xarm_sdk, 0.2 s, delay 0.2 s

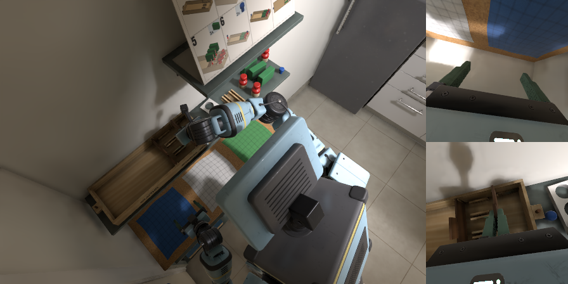R 638 -94 1146, 63 -14 -76, -22 -98 0, 5. L 501 140 856, 80 -17 -57, 20 98 -1, 110. Base. Camera 253 212 1978, 27 -35 -90, -84 -54 -4
right.set_servo_cartesian([637.6, -94.0, 1145.5, -179.8, -40.1, -12.7])
right.set_gripper_position(40)
left.set_servo_cartesian([501.3, 139.7, 856.0, -179.3, 55.2, 168.9])
left.set_gripper_position(850)
base.move(0.0, 0.0, 0.0)

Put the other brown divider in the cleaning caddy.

right.set_servo_cartesian([637.1, -93.8, 1139.5, -179.9, -40.8, -12.7])
right.set_gripper_position(1)
left.set_servo_cartesian([501.1, 140.0, 856.1, -179.3, 55.2, 168.9])
base.move(-0.1, -0.1, 0.0)
